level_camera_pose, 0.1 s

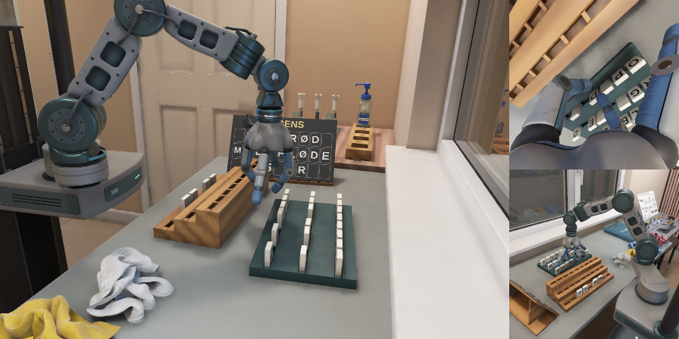R 34 345 863, -1 100 0, 98 0 -21, 18, tips 0 -18 158, 124 0 138, 0 19 158, -124 0 138. Base. Camera 449, 0 33 94, 100 -1 0
R508586466499600500598500479018t500500500i500500500m500500500r500500500 B500500500

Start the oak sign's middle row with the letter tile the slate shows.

R516591465499600500598500479018
